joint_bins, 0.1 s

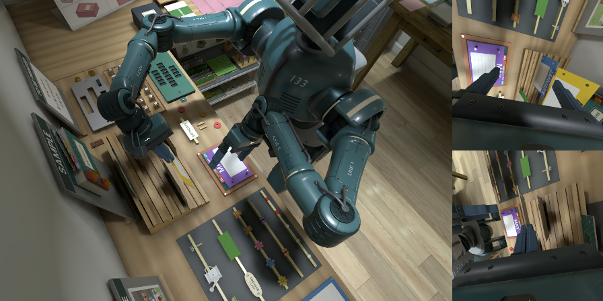R joints 97 12 -85 63 -59 94 -31, 489 16 249, -32 35 -88, 94 -1 -34, 1. L joints 104 32 -93 141 75 -93 19, 336 85 194, 46 0 -89, 89 0 46, 110. Torso joints 369. Base. Camera 609 367 936, -33 -37 -87, -83 55 9

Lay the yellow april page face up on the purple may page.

121 124 129 116 140 141 130 0 130 128 125 126 114 126 125 254 128 128 128 128
